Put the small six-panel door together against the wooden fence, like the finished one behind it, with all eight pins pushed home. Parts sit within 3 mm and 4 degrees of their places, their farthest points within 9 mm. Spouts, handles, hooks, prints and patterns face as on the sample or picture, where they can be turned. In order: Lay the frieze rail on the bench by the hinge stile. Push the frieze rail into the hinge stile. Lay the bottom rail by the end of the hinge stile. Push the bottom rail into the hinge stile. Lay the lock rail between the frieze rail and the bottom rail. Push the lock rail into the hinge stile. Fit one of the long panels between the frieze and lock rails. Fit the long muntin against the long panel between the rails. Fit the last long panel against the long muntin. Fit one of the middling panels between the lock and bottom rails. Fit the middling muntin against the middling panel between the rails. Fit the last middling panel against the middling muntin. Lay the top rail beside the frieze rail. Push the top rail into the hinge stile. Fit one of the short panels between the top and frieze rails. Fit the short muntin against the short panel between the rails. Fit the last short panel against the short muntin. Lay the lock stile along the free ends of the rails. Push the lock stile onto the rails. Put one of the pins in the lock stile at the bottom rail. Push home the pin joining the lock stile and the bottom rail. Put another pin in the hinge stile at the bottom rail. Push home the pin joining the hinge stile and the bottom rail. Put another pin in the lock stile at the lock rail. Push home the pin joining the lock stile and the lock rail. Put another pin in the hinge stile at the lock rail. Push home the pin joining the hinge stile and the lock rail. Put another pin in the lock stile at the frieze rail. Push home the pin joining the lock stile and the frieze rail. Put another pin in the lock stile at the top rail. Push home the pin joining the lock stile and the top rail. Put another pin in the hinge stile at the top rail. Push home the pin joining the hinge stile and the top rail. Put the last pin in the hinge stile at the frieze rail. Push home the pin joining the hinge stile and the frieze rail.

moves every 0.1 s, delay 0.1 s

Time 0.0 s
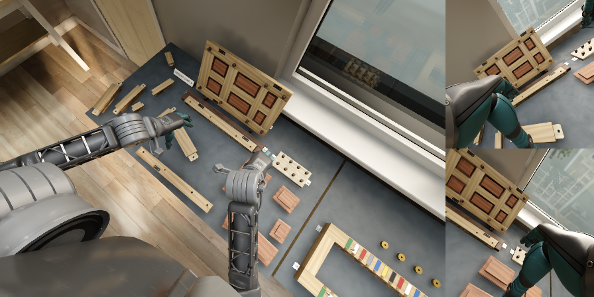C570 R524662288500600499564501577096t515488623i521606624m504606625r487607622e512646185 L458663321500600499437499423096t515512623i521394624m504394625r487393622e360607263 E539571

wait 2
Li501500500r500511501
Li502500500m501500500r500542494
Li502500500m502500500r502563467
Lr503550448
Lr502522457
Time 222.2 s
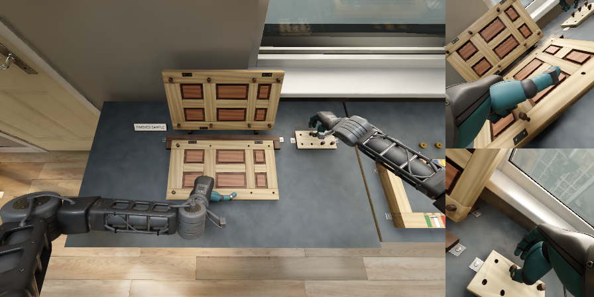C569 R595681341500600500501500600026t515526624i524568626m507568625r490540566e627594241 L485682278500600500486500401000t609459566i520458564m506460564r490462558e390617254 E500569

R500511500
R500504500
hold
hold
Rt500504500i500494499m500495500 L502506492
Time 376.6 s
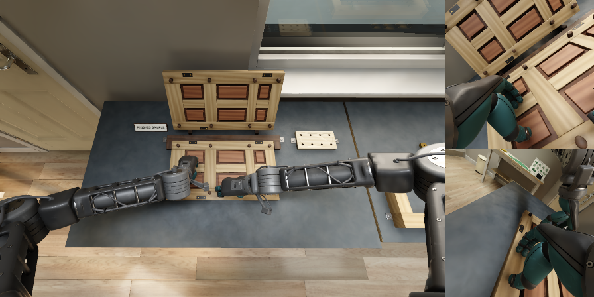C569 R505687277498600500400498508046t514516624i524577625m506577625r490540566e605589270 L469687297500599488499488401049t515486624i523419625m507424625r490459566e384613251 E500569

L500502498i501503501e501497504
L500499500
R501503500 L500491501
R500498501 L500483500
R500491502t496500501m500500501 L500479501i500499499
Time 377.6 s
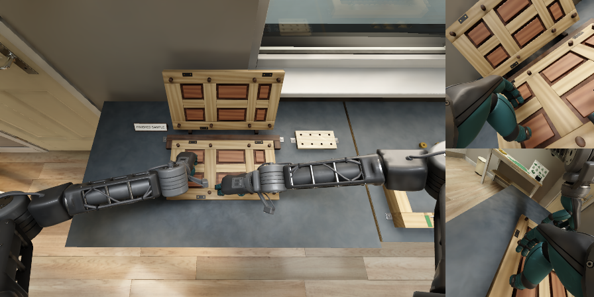C569 R505679277498600500400498508046t513516624i524577625m507577625r490540566e607584270 L469678297500599486499486401050t515486624i524421625m507421625r490459566e382609253 E500569

hold
hold
hold
R507498500500504499500 L489500497
R516495501500508498500 L477500494501500500500
R526497500500513498500 L465500490502500500500
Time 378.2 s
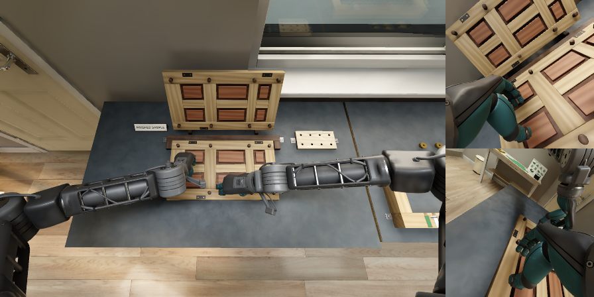C569 R507677277499600500401499512046t515516624i524577625m507577625r490540566e608584269 L466678297500599487499487401050t515486624i524421625m507421625r490459566e381609252 E500569

R533499500500516499500 L458499488503500500500e469477473
R539500500500518500500 L453499488503500500500e467471469
R540500501500518500500 L451499488502500500500
R540501501500519500500 L450500487502500500500
R540501501500519500500 L450499487503500500500
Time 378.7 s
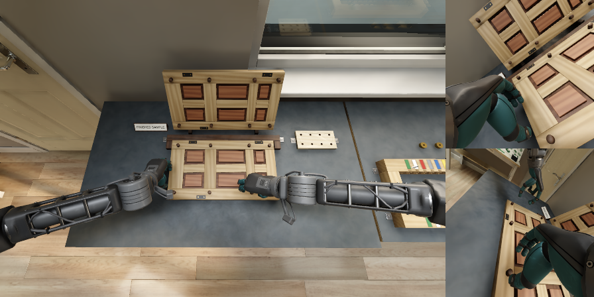C569 R526676277500600500409500541046t515516624i524577625m507577625r490540566e625586250 L442677291500600491499491400050t515486624i524421625m507421625r490459566e365596237 E500569

R540500501500519500500 L450499486503500500500
R540500501500519500500 L450499487503500500500
R540500501500519500500 L450499488
R540500501500519500500 L451500488502500500500
R540500501500519500500 L455500489503500500500
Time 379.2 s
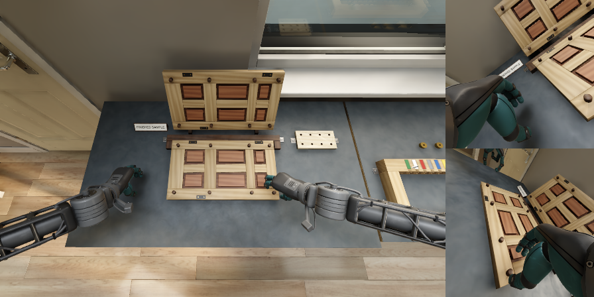C569 R548676277500600500429500571046t515516624i524577625m507577625r490540566e636583229 L415676284500600497499497400050t515486624i524421625m507421625r490459566e355577217 E500569

R541500501500518500500 L461499489
R541500502500518500500 L470499492501499500500
R541500502500519500500 L479500495501499500500
R540500502500519499500 L489500498501500500500
R540501501500519499500
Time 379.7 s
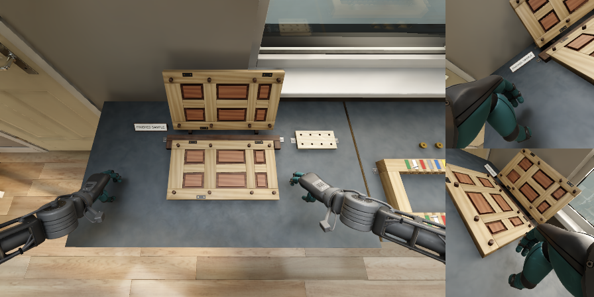C569 R570676278500600500458500591046t515516624i524577625m507577625r490540566e640575213 L398676280500600500499500400050t515486624i524421625m507421625r490459566e354565207 E500569

R540500501500519500500
R540500501500519500500
R538500501500517500500
R533500501500515500500e500495486 Le499500500
R526500501500512500500
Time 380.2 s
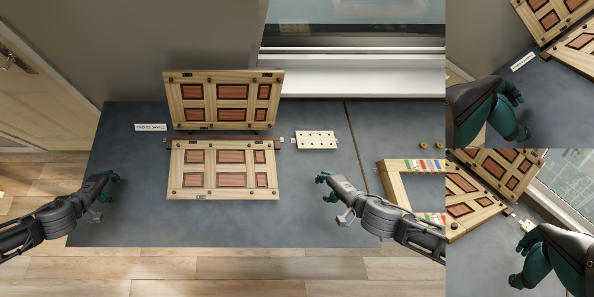C569 R591676278500600500490500600046t515516624i524577625m507577625r490540566e641568204 L398676280500600500499500400050t515486624i524421625m507421625r490459566e354564207 E500569

R517500501500509500500
R509500500 L500500500
R503500501500501499500
hold
hold
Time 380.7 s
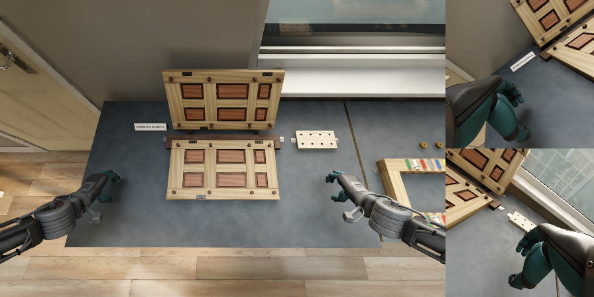C569 R598676278500600500501500600046t515516624i524577625m507577625r490540566e640567201 L398676280500600500499500400050t515486624i524421625m507421625r490459566e354564207 E500569

hold
hold
hold
hold
hold
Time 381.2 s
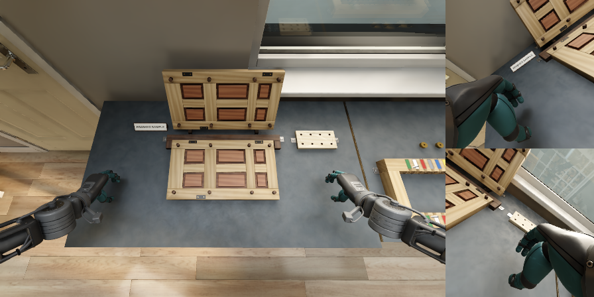C569 R598676278500600500501500600046t515516624i524577625m507577625r490540566e640567201 L398676280500600500499500400050t515486624i524421625m507421625r490459566e354564207 E500569

hold
hold
hold
hold
hold
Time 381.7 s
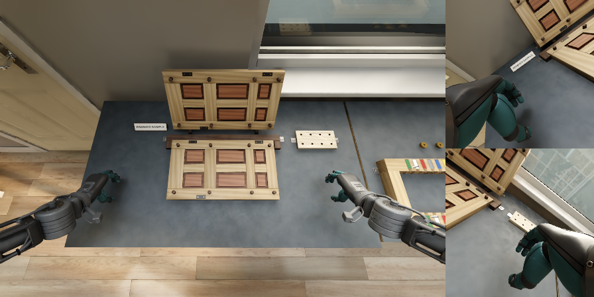C569 R598676278500600500501500600046t515516624i524577625m507577625r490540566e640567201 L398676280500600500499500400050t515486624i524421625m507421625r490459566e354564207 E500569

done
